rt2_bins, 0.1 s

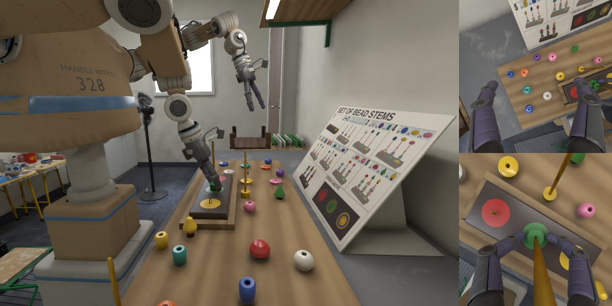R 382 -10 62, 32 17 -93, 47 -88 1, 35, tips 0 -26 145, 0 26 146. L 518 218 268, 34 -12 -93, -34 -94 0, 126, tips 0 75 146, 0 -74 147. Base. Camera 465 -577 300, -6 97 -25, 100 6 -2

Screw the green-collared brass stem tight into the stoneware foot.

0 128 128 128 129 128 161 181 128 127 129 128 128 128 128 128 128 128 128 128 0 128 128 128 128 128 128 128 128 128
